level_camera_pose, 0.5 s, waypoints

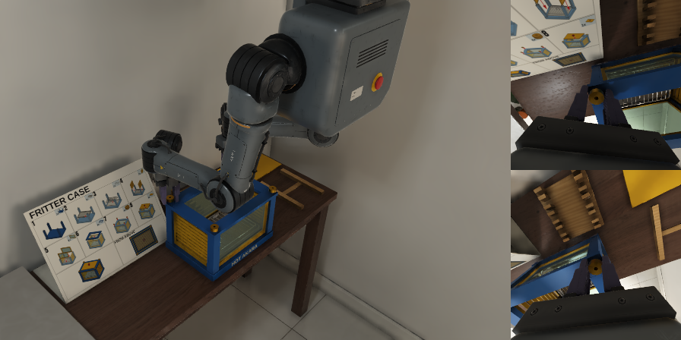R -21 979 1448, 0 100 0, 82 0 58, 25. L -203 979 1234, 0 100 0, 91 0 42, 30. Base. Camera 1195, 4 57 82, 100 -7 0
R495745612500600500582500558025 L449745559500600500591500542030 B500500500

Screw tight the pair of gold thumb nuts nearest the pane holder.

R495744612500600500583500555040 L449744559500600500592500540034
